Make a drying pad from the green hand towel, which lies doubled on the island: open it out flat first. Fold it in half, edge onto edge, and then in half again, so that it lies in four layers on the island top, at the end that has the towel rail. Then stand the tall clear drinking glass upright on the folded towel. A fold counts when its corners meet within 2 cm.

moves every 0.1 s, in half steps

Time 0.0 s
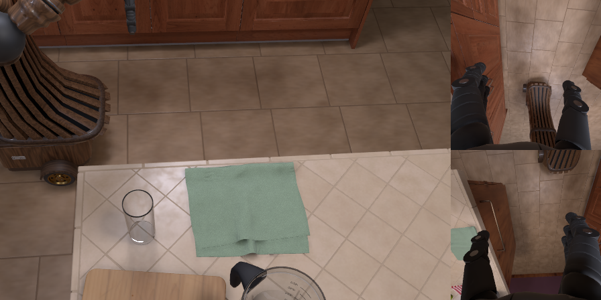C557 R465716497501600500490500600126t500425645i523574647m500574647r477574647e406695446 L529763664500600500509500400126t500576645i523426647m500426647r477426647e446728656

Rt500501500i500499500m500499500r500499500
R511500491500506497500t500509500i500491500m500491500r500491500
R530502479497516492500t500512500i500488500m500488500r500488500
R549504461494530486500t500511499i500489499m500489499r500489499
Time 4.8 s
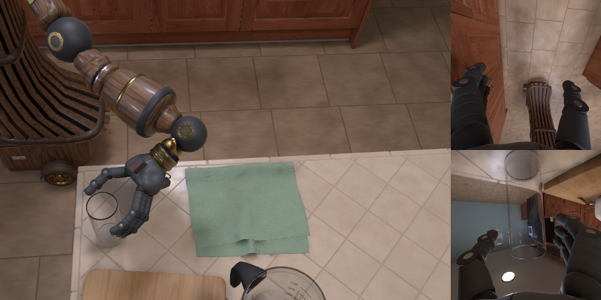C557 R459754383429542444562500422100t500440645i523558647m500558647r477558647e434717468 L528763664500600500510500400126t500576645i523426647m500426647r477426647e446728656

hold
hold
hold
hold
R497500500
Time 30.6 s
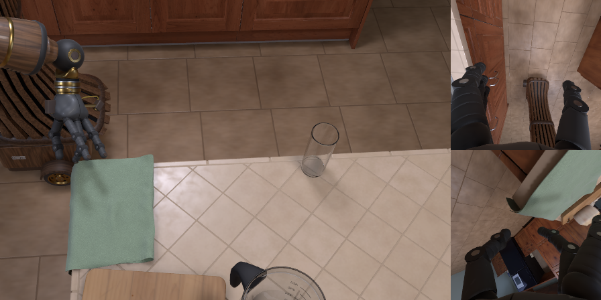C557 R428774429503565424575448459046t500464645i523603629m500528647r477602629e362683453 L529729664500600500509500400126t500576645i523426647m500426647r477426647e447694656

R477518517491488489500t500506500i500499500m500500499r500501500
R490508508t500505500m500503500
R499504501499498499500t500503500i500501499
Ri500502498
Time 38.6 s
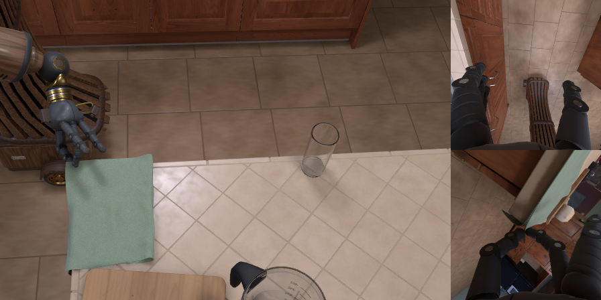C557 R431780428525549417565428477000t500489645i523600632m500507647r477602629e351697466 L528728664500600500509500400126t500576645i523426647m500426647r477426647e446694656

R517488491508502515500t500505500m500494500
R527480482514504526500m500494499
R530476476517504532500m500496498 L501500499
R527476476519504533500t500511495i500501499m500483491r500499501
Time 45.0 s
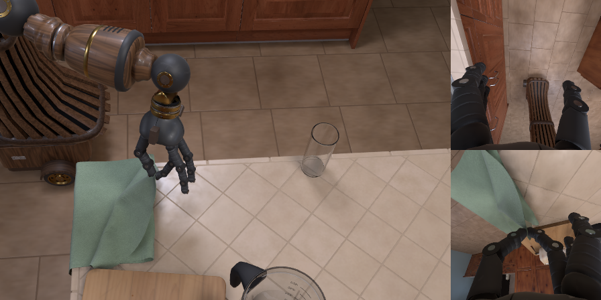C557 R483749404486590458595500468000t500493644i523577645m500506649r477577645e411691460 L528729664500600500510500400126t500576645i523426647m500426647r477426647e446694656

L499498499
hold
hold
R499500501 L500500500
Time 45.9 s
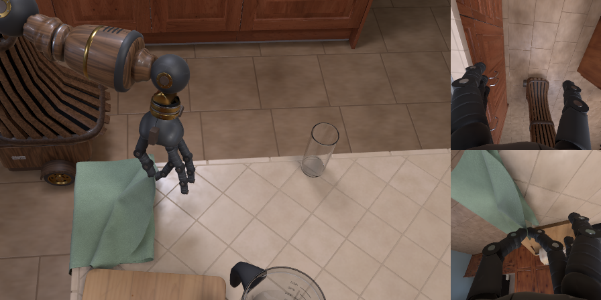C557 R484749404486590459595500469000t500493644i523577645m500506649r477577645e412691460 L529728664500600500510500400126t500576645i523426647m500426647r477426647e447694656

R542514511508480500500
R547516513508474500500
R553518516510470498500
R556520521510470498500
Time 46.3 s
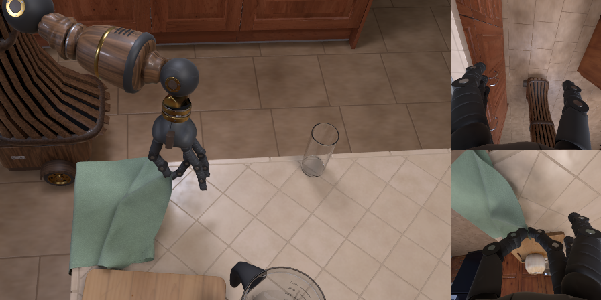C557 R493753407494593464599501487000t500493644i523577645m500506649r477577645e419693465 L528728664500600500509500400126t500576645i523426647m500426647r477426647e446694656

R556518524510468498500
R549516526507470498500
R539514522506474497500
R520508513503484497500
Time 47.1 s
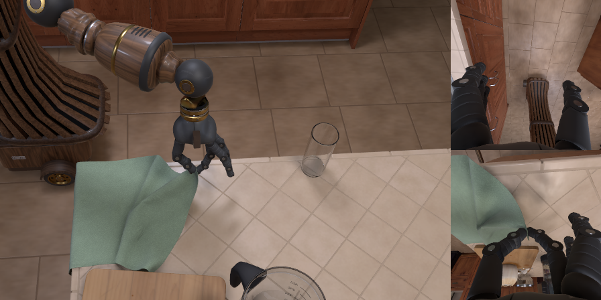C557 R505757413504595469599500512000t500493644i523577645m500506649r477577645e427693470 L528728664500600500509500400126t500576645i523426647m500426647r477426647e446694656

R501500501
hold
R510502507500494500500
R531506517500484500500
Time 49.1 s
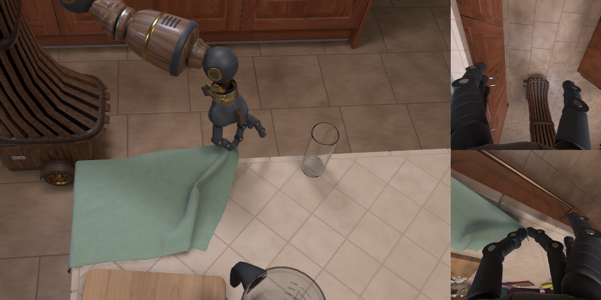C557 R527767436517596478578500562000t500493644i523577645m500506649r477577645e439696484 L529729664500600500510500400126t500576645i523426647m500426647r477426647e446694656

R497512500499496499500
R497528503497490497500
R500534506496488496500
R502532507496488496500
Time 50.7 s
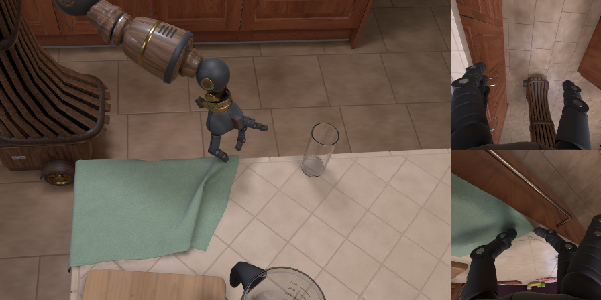C557 R527778438525594476569500573030t500475645i523603629m500523647r477602629e437700486 L529729664500600500510500400126t500576645i523426647m500426647r477426647e446694656

L497498500
hold
hold
L503500497
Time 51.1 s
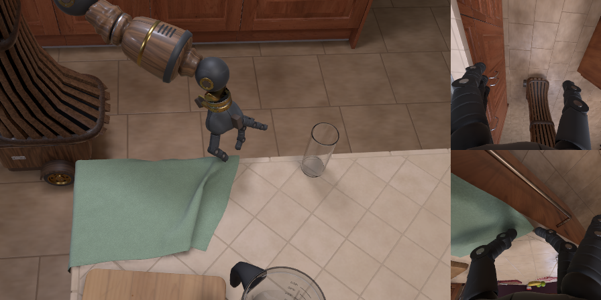C557 R527777438525594476569500572030t500475645i523603629m500523647r477602629e437700486 L528728664500600500510500400126t500576645i523426647m500426647r477426647e446694656

R500500497
R500500497 L500498500
hold
R500498503 L497498503
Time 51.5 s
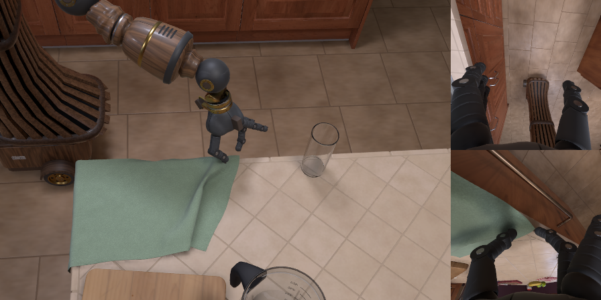C557 R527778437525594476569500572030t500475645i523603629m500523647r477602629e438699486 L529729664500600500509500400126t500576645i523426647m500426647r477426647e447694656

hold
R500500500
R504500504
R513498515
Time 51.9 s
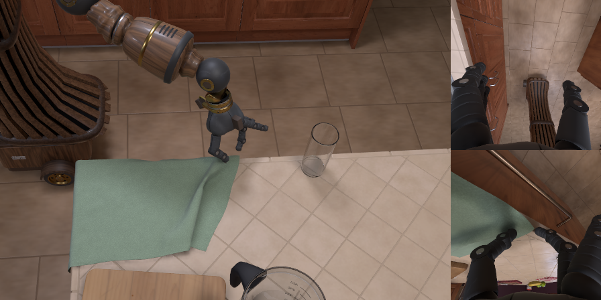C557 R528778438525594476569500572030t500475645i523603629m500523647r477602629e438699486 L529729664500600500509500400126t500576645i523426647m500426647r477426647e446694656

R521492522
R519476520
R513462515
R505454507
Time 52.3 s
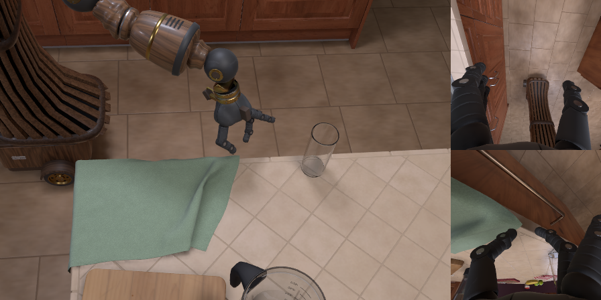C557 R532773442525594476569500572030t500475645i523603629m500523647r477602629e440699488 L529729664500600500509500400126t500576645i523426647m500426647r477426647e447694656

R499458499
R497474497
hold
hold
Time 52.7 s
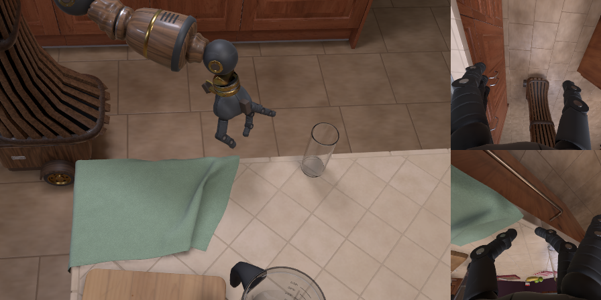C557 R531767442525594476569500572030t500475645i523603629m500523647r477602629e438699486 L528728664500600500509500400126t500576645i523426647m500426647r477426647e446694656

R504502504
R503500503 L500500500
R497496492500506497500
R486492471502522491500
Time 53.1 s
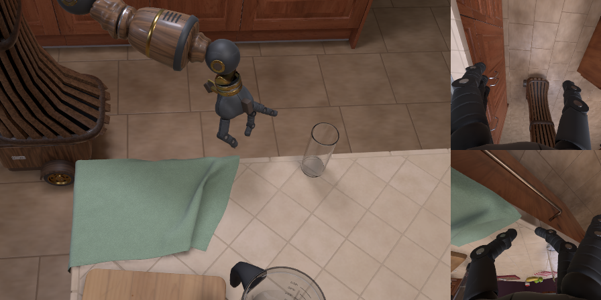C557 R532768442525594476570500571030t500475645i523603629m500523647r477602629e438699486 L529729664500600500510500400126t500576645i523426647m500426647r477426647e446694656

R473488449503542484500t500504500m500495500
R468484431505562477500
R466478421506574473500t500504500m500495500
R466474421507578469500t500504500m500495500
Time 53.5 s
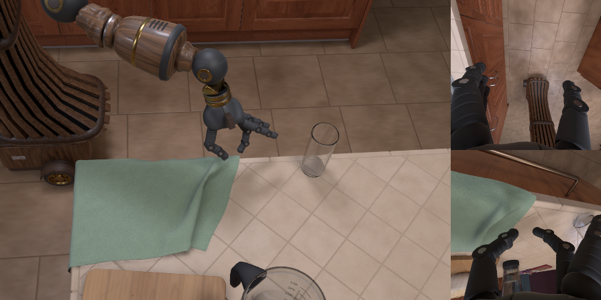C557 R526764428527591468592485535023t500478644i523603629m500519647r477602629e431699479 L528729664500600500509500400126t500576645i523426647m500426647r477426647e446694656

R468470428508576464500t500504500m500495500
R468468431508572461500t500504501m500495500
R468464434508570461500t500504501m500495500 L499498499
R470460438509570460500t500504500m500495500
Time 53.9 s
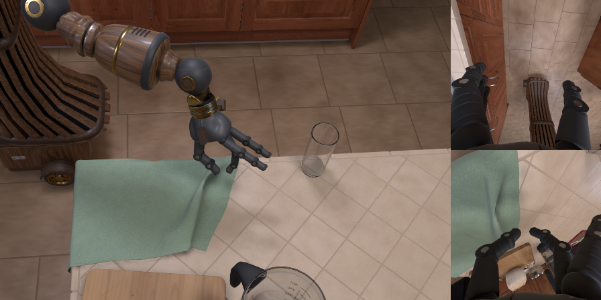C557 R519757412531585457589458481013t500483645i523603629m500513647r477602629e423698471 L528729664500600500510500400126t500576645i523426647m500426647r477426647e446694656

R473460440509568457500t500505500m500495500 L501498499
R475460445511564456500t500506500m500495500
R479456449512560454500t500505500m500495500
R481454456512558451500t500505500m500495500
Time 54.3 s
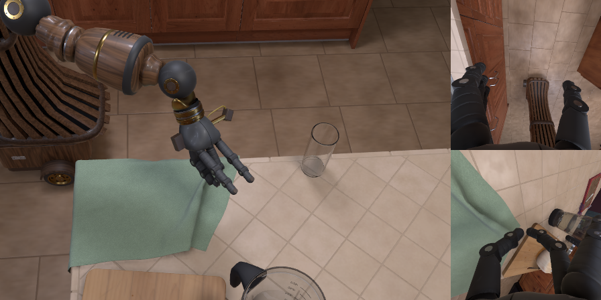C557 R514748399535578448551437441001t500488645i523603629m500508647r477602629e415694463 L529729664500600500509500400126t500576645i523426647m500426647r477426647e447694656

R482452460513558450500t500505500
R486452465516554450500t500502499m500496498
R489450471517550448500t500509496i500498502m500486493r500498501
R492452476517548448500t500507497i500493506m500489495r500492506
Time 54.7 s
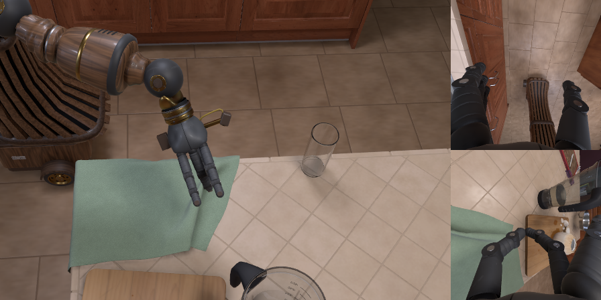C557 R511737391541570441497436423000t500491645i523603629m500505646r477602630e408688457 L528728664500600500509500400126t500576645i523426647m500426647r477426647e446694656

R496452480520546448500t500504499i500493506m500494498r500494505
R498452485521544447500t500503499i500494505m500495498r500494505
R498456490520540451500i500497502r500494504
R500466494516530461500i500499501r500496503
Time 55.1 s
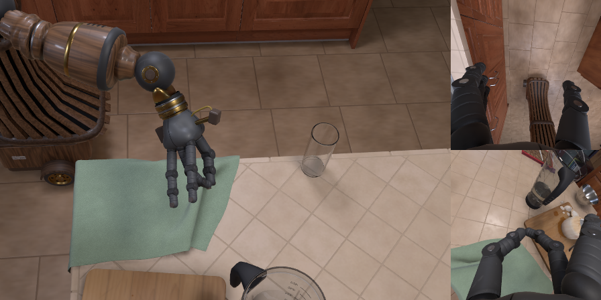C557 R511727388546562437451459423000t500491645i523595635m500505647r477594636e403682452 L529729664500600500509500400126t500576645i523426647m500426647r477426647e447694656

R498476496513520474500t500503498r500497502
R499488499506508487500i500499501 L499498499
Ri500500499m500495498
Rt500502499 L500500503
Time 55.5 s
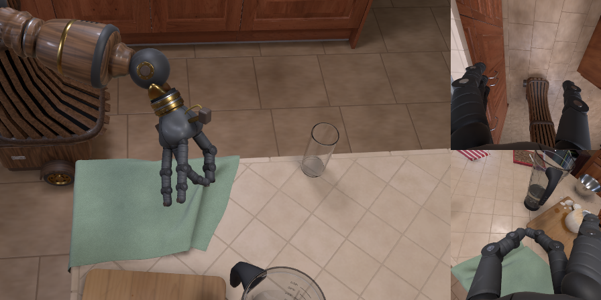C557 R510724387548560436440470426000t500491645i523595636m500505647r477591638e401680451 L528728663500600500509500400126t500576645i523426647m500426647r477426647e446694656

Ri500501499
R501500501m500496498 L500500503
R499500501 L500500500
R497508500e499508499 L499506499e500508500
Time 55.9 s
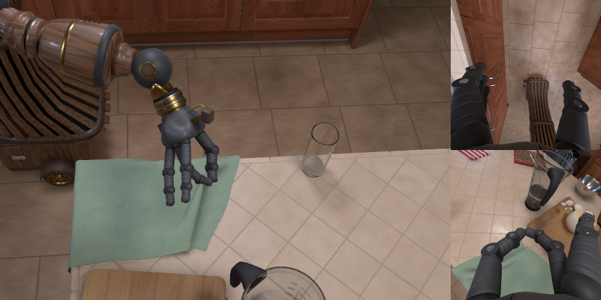C557 R511724387548560436440470426000t500491645i523592638m500505647r477591638e402680451 L529729664500600500510500400126t500576645i523426647m500426647r477426647e447694656

R496520499e499518499 L499518499e500522500
R497532497e497528497 L500532497e500534500
R499540499e499538499 L501542499e500540500
R500548500e501546501 L500550500e499544499
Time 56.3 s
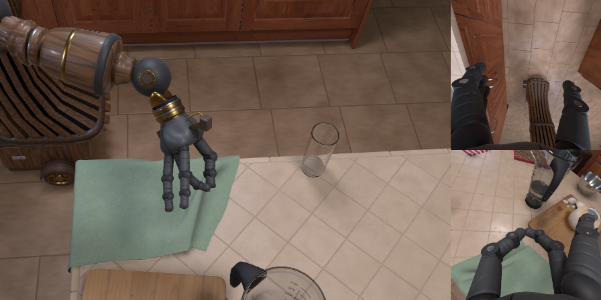C557 R511731387548560436440470426000t500491645i523592638m500505647r477591638e401686451 L529736664500600500509500400126t500576645i523426647m500426647r477426647e447700656

R500550500e502548504 L499550501e497544500
R497544500e503544503 L497544500e499542499
R497534500e500538500 L497536500e500540500
R497536500e499536499 L500536497e501540499
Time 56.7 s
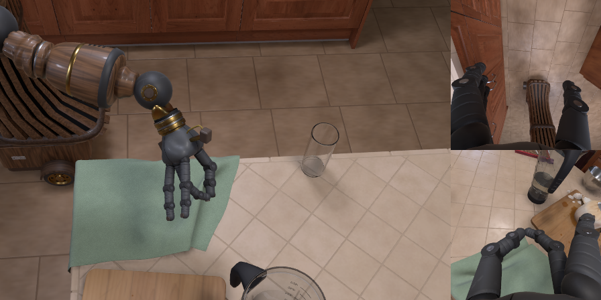C557 R511741387548560436440470426000t500491645i523592638m500505647r477591638e402696451 L528746664500600500510500400126t500576645i523426647m500426647r477426647e446710656

R499540499e499538499 L503540497e501540499
R499542499e500540500 L501542499e501540499
R500538500e500538500 L500538500e500540500
R499536501m500497498e500540500 L499536501e500540500
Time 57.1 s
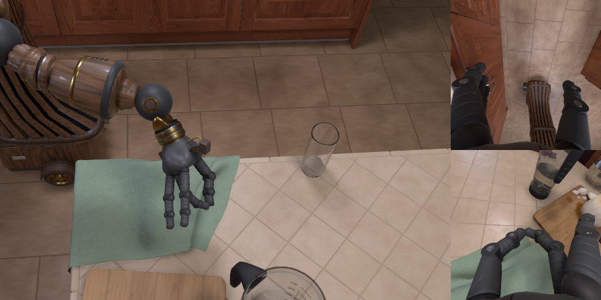C557 R511750387548560436440470426000t500491645i523592638m500505647r477591638e402705451 L529755664500600500509500400126t500576645i523426647m500426647r477426647e446719656

R499538501t500502498e500540500 L499536501e500542500
R500540500e500542500 L499540501e499544501
R503544500e503546503 L499544501e499544501
R501542501e501544501 L499542501e499542501
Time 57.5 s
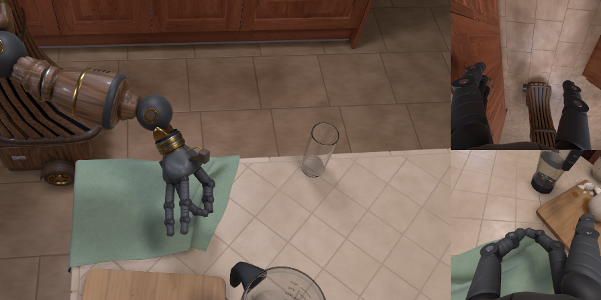C557 R511759387548560436440470426000t500490644i523592638m500505646r477591638e402715451 L529764664500600500509500400126t500576645i523426647m500426647r477426647e446728656

R500540503e500540500 L499540501e500542500
R499536501e500538500 L499538501e500540500
R496530499e498532496 L496530499e500538500
R499518499e498524496 L499518499e503530500
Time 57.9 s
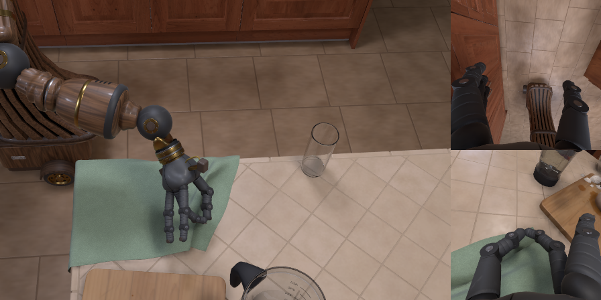C557 R510768387548560436440470426000t500490644i523592638m500505646r477591638e401723451 L528772664500600500509500400126t500576645i523426647m500426647r477426647e446737656

R504508501 L500508503
hold
R500500503
hold
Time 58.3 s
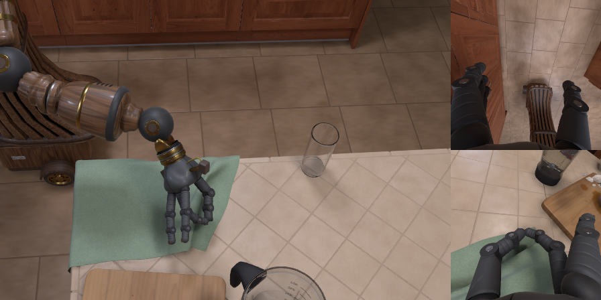C557 R511769387548560436440470426000t500490644i523592638m500505646r477591638e402725451 L529773664500600500510500400126t500576645i523426647m500426647r477426647e446739656

hold
R497524494
R495548490
R494550489 L501500499
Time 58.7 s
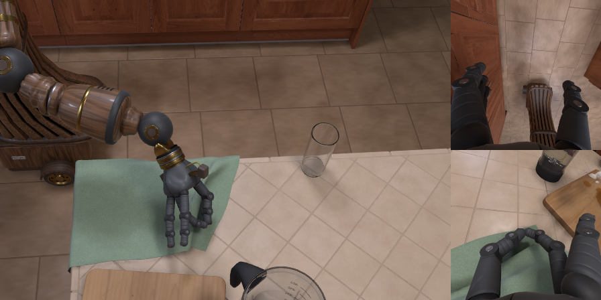C557 R511774386548560436440470426000t500490644i523592638m500505646r477591638e402728453 L529773664500600500509500400126t500576645i523426647m500426647r477426647e446739656

R494540492
R496530496
R500518500
R511516497501502501500t500509496i500504497m500485492 L500500497
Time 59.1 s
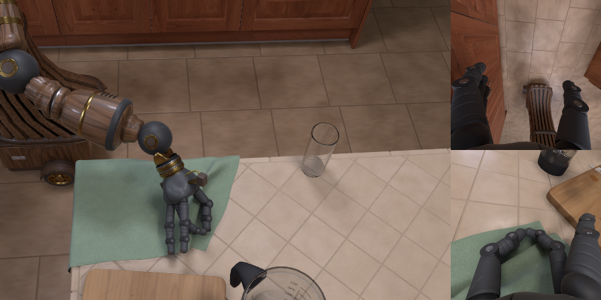C557 R511779386549560436440470426000t500491643i523592638m500505646r477591638e404732455 L528773664500600500510500400126t500576645i523426647m500426647r477426647e446738656

R528514493t500516492i500502498m500473484r500498501
R538512491t500519490i500499500m500467478r500495503 L503502497
R541512494i500498502m500467479r500493504
R541510497500500500500t500517492i500499501r500493504
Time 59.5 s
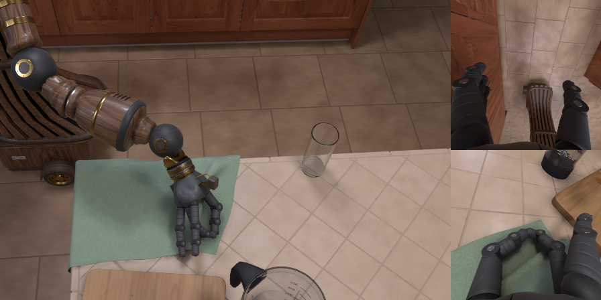C557 R517780384548560436440470426000t500496641i523589640m500506646r477587641e414735460 L528773664500600500509500400126t500576645i523426647m500426647r477426647e446738656

R542510498t500516492m500466478r500493503
R545510501i500499500r500495503
R544510502500500500500t500516492i500499501m500465478r500496502
R540510501500500497500i500499501
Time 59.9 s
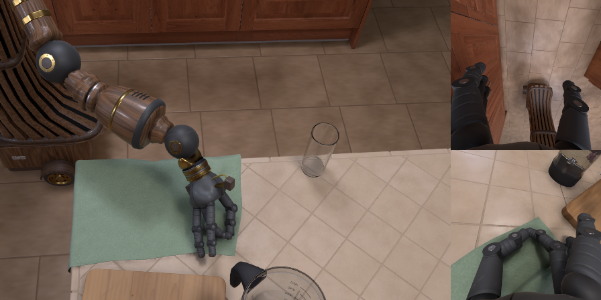C557 R526780384548560436440470426000t500497641i523589640m500507647r477580644e426734467 L528773664500600500509500400126t500576645i523426647m500426647r477426647e446739656

R535510500i500497502m500465477r500498501 L501500499
R523510502t500516491i500499501m500464477
R506510500
R499510499 L500498497
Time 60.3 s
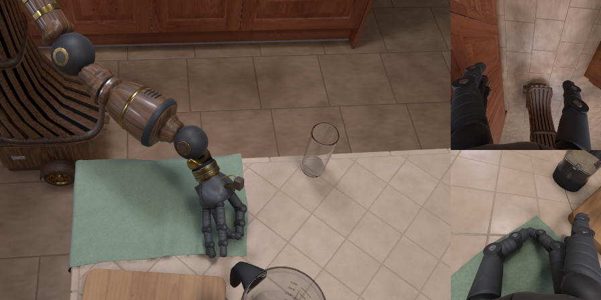C557 R531780384549559436439471426000t500497642i523586642m500507647r477578645e433732470 L528773664500600500509500400126t500576645i523426647m500426647r477426647e446739656

R501510499
R503510500 L503500500
hold
R501510501
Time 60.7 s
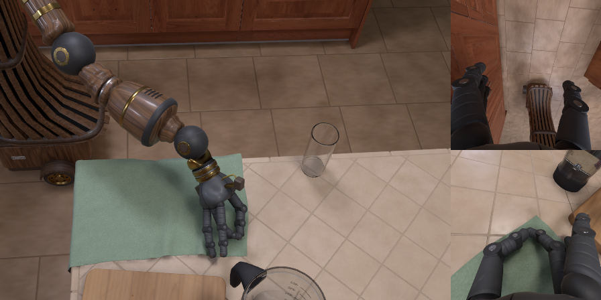C557 R531780384549559436439471426000t500497642i523587641m500507647r477578645e433731470 L528773664500600500510500400126t500576645i523426647m500426647r477426647e446738656

R497500503501500501500t500511494i500503498m500469481r500501499 L501500499
R492476506503500503500t500486505i500504497m500499498r500510494
R480460517512500505500t500454507i500510493m500538504r500517491
R458462535526498510500t500448503i500515488m500558500r500518489 L499498499
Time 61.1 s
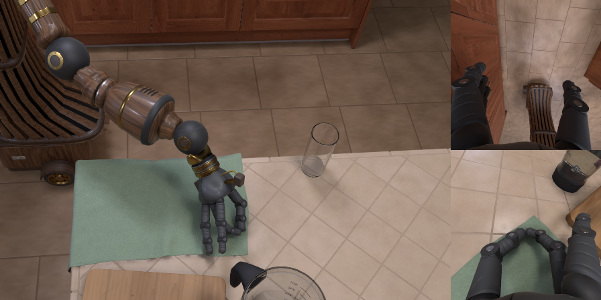C557 R529776386548562438440472425011t500483647i523589640m500513648r477587640e428733467 L529774664500600500510500400126t500576645i523426647m500426647r477426647e447738656

R442476552537496512500t500457500r500514490
R439484558543496515500t500468495m500530495r500505496
R441490560545496516500t500480496i500504496r500504497
R443492559543496518500i500504496r500504496
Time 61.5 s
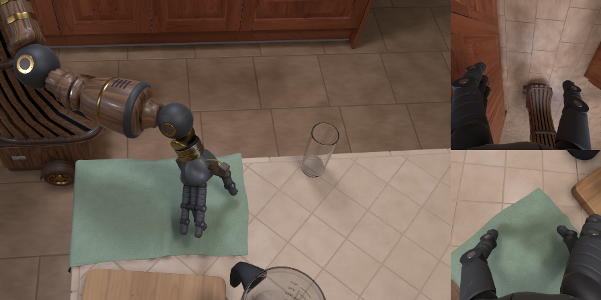C557 R517773399542582461444489418108t500438646i523599632m500564647r477599632e414728456 L528773664500600500510500400126t500576645i523426647m500426647r477426647e446738656

R447496552538496515500i500503498
R455508538524498509500i500502498r500504496 L500498500
R469516523t500499500i500504496r500503498 L500500500
R483510509504498501500i500503498
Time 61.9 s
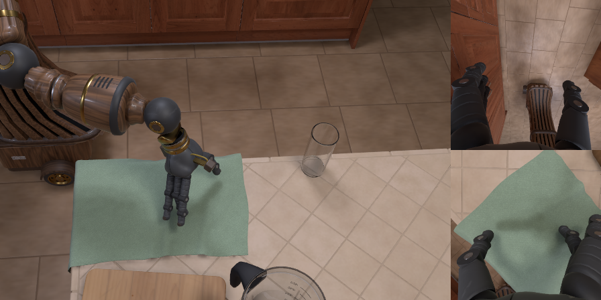C557 R507774408536590476446500416115t500432645i523601631m500565646r477600632e406721451 L528773664500600500509500400126t500576645i523426647m500426647r477426647e446738656

R494502503r500503497
R500498500501500501500 L500500500
hold
Ri500501499
